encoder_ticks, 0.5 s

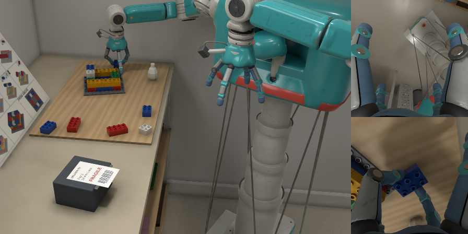R joints -52 46 49 101 -121 90 3, 5 -712 857, -10 -12 -99, -78 63 1, 26, tips 0 -19 121, 91 0 113, 0 20 122, -91 0 113. L joints 98 26 -66 100 -80 96 5, 354 -7 1090, 0 0 -100, 0 -100 0, 126, tips 0 73 123, 73 0 123, 0 -73 123, -73 0 123. Torso joints 476. Base. Camera 1184 359 1541, -72 -47 -51, -56 83 4
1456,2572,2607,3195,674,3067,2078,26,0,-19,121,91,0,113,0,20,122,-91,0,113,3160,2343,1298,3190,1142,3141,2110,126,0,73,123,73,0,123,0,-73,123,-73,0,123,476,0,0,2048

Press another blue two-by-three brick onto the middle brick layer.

1520,2690,2616,3255,730,3178,2193,11,0,7,104,80,0,119,0,-18,92,-85,0,118,3160,2343,1299,3191,1143,3142,2110,126,0,73,123,73,0,123,0,-73,123,-73,0,123,475,0,0,2048
